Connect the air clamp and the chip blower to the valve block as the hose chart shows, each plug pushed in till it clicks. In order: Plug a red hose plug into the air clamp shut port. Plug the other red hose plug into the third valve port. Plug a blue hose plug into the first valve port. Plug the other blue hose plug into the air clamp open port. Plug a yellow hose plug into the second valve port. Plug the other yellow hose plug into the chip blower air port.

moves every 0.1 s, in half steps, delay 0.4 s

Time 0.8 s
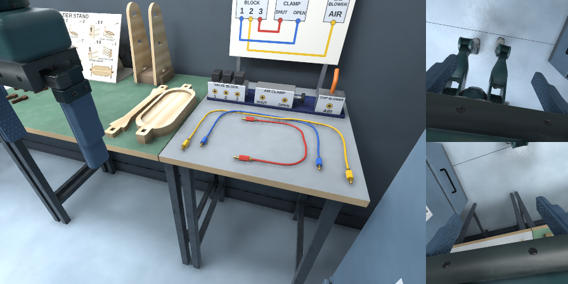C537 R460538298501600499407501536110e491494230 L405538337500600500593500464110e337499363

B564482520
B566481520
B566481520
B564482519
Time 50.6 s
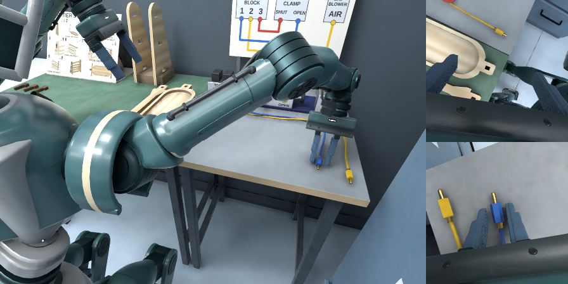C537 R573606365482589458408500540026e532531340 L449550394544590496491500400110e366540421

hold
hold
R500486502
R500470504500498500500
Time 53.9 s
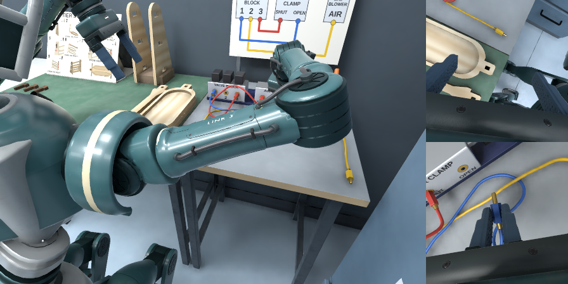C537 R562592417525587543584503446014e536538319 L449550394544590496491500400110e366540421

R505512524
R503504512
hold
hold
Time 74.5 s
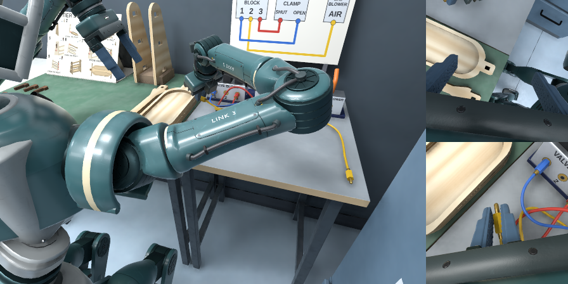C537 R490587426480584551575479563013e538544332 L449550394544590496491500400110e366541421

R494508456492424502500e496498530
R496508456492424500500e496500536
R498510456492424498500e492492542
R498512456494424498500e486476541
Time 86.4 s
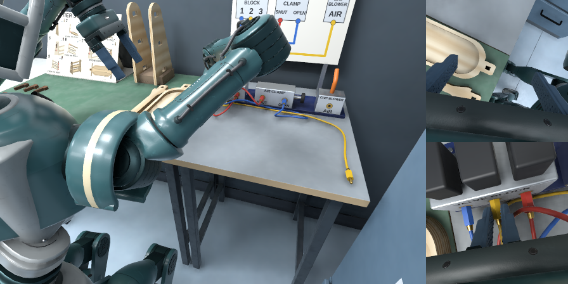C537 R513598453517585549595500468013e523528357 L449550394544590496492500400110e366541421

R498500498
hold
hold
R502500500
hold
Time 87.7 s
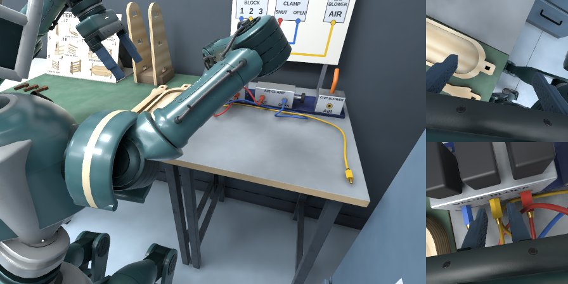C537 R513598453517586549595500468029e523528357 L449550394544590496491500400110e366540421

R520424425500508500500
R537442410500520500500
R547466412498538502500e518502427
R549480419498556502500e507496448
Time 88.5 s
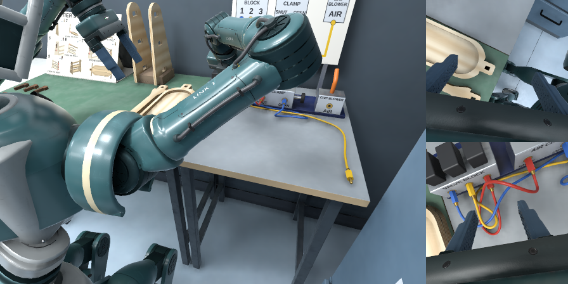C537 R520577431525586545587501450060e528524336 L449550394544590496491500400110e366541421

R558504437498576502500e488484499
R558504437498576500500e490488501
R557506439498576500500
R557508439498576500500
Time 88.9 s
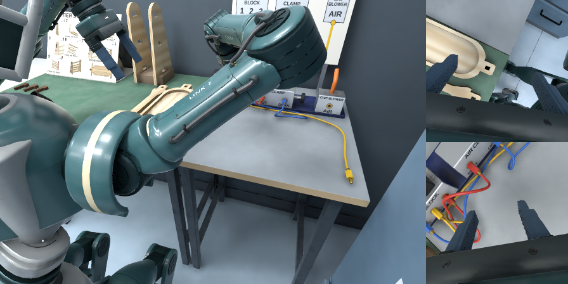C537 R531576417544586527551501414060e527521330 L449550394544590496491500400110e366540421

R557510439498574502500
R557510439498574502500
R557512441498572500500
R557512441500572500500
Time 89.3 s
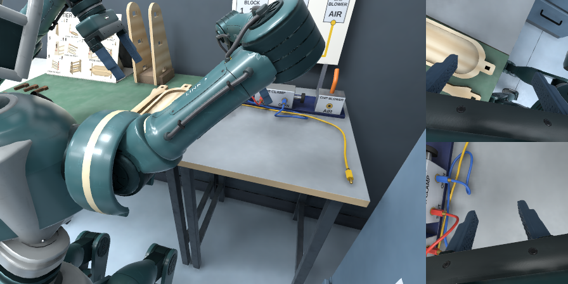C537 R542577404551586500499501400060e525519330 L449550394544590496491500400110e366540421

R557514441500574500500
R559516441500574502500
R557518443498574502500e518526509
R555520443500574500500e518528509
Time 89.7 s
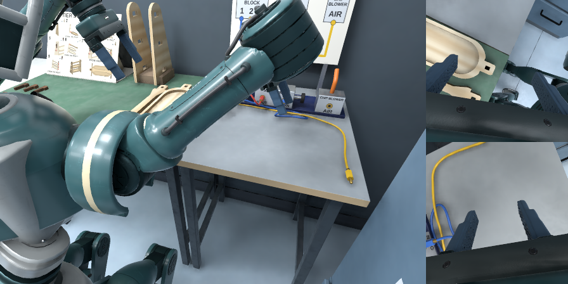C537 R554579391543586474448500415060e525519331 L449550394544590496491500400110e366540421

R555522443500572500500e509518517
R557524441500572500500e509518523
R557526441500568500500e511520525
R557532439500562500500e517532517
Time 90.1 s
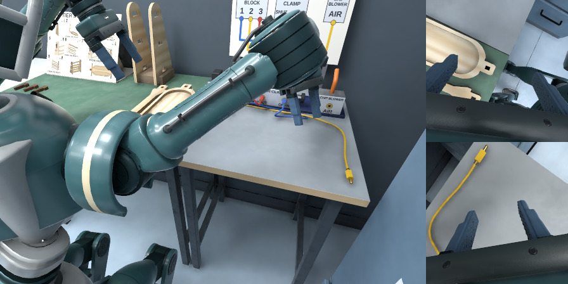C537 R566583378523587456411500454060e528523333 L449550394544590496491500400110e366540421

R557536439500546500500
R553540441500526500500
R538532456500510500500
R524522471
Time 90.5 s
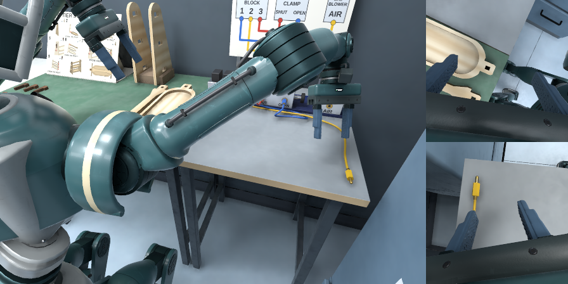C537 R578588366498587450400500503060e530527336 L449550394544590496491500400110e366540421

R511510489
hold
hold
hold
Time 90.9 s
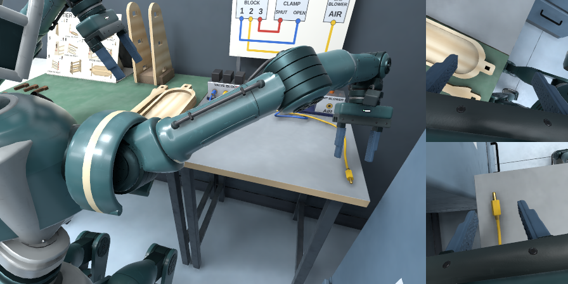C537 R587595355489587452402499521060e534535336 L449550394544590496491500400110e366540421

R498510498500502500468
R496522496498506500500
R496532494498506500500
R498534496500506500500
R500532498500504500500
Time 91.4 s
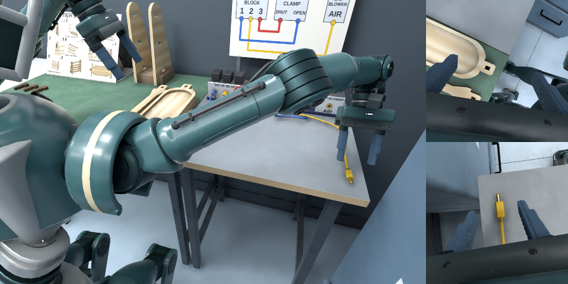C537 R588596354490587451402500520060e535536336 L449550394544590496491500400110e366540421

R500528500
R500518500
R500510500
R500504500
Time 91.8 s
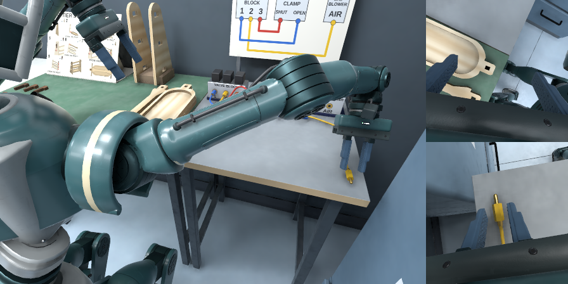C537 R587602353488586451403500525027e536538336 L449550394544590496491500400110e366540421

hold
R500500500
R500500500500500500472
hold
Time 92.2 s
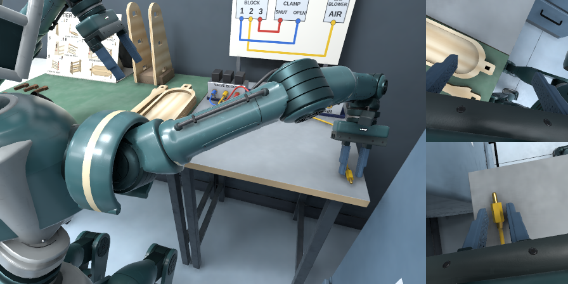C537 R587606353488586451403500525028e536540336 L449550394544590496491500400110e366540421

hold
hold
hold
hold
hold
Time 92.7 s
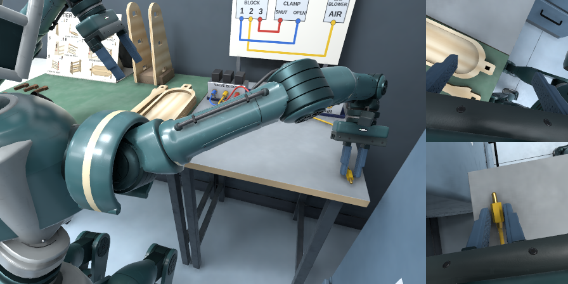C537 R587606353488586451403500525016e536540336 L449550394544590496491500400110e366540421

hold
R500486502
R502468506500498500500
R503448518500486500500
R504438530500472500500
R506448538500452500500
R506464542500434502500
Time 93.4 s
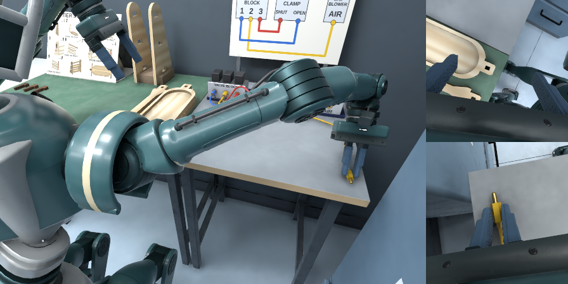C537 R587605353488586451403500525014e536540336 L449550394544590496491500400110e366540421

R508478542500426502500
R508484544500426502500
R506490544500426502500
R506492544500426502500e495484474
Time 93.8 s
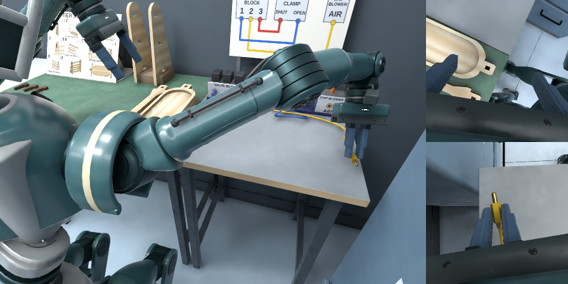C537 R588594359497586450400500506014e533534339 L449550394544590496491500400110e366540421

R508494544500426500500e500490470
R507496546500424500500
R505496546498426500500
R505496546498426502500
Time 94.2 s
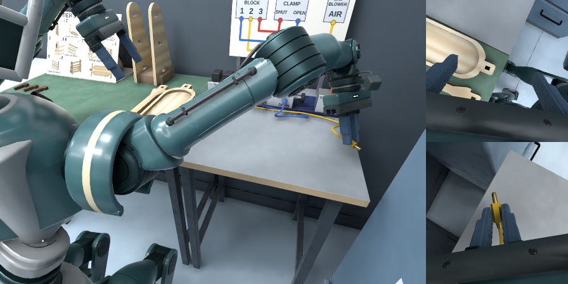C537 R590590368521586454411497454014e530528337 L449550394544590496491500400110e366540421

R507498546498426502500
R507500546500426500500
R507500546500426498500
R506502544498426498500
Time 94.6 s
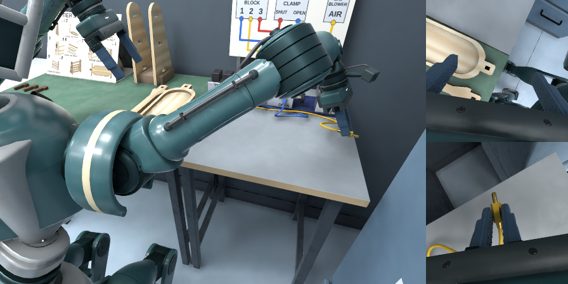C537 R591589377541586470447496415014e530526331 L449550394544590496491500400110e366540421

R506502544498426498500
R508504544498426498500
R508504544498426498500
R507506546498426498500
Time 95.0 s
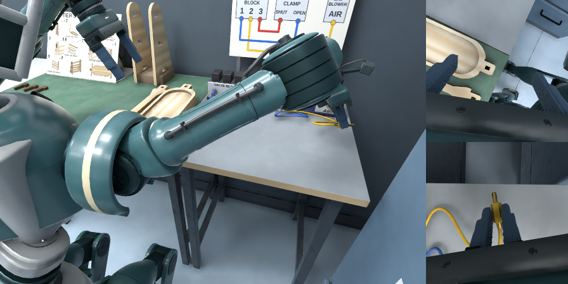C537 R593589387550586494498494400014e532528325 L449550394544590496491500400110e366540421

R507506546498426498500
R508510544498426496500
R507514548500428496500
R509520551500434496500
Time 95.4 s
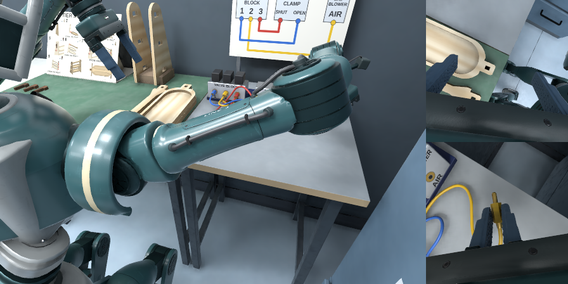C537 R594590396547586519549492413014e535535319 L449550394544590496491500400110e366540421

R511526553500456498500
R511528551500478498500
R510520541500492498500
R507512526
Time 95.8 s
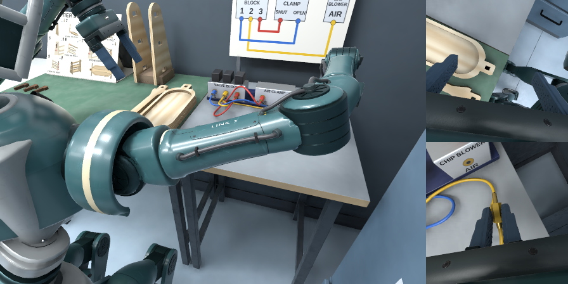C537 R595592406533586539586490450014e538544321 L449550394544590496491500400110e366540421

R503504512
hold
hold
hold
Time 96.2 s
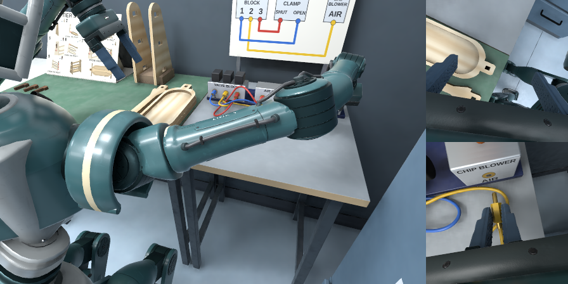C537 R598598416524586545595489469014e538545332 L449550394544590496492500400110e366540421

R502500506498498502500
R503500512496494502500
R503500516496494502500
R503500516496496500500
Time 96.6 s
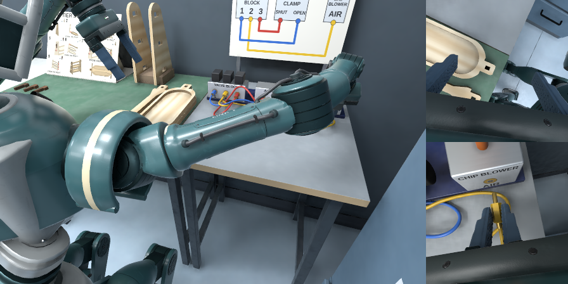C537 R598598418525586545595489470014e538545334 L449550394544590496491500400110e366540421

R503498516
R505500514500500500500
R505500514
R505500514
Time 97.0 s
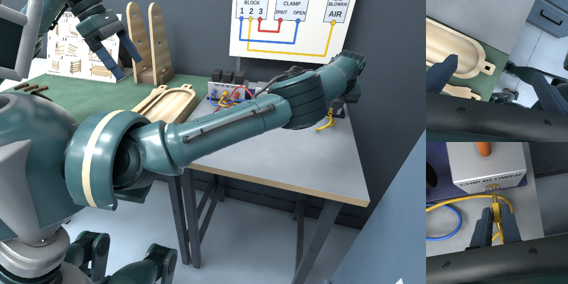C537 R599598420522587543596489473014e538545339 L449550394544590496491500400110e366540421

R503502516
R503502518
R501502522
R499502522
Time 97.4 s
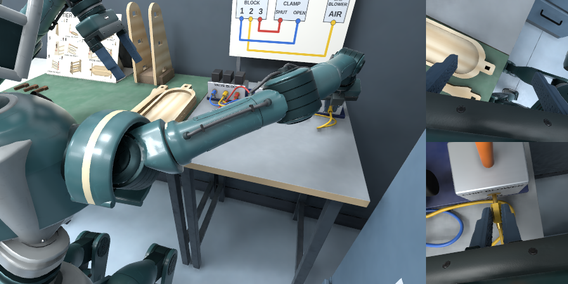C537 R600598423522588543596489473014e537545344 L449550394544590496491500400110e366540421

R499502526
R498502530
hold
hold
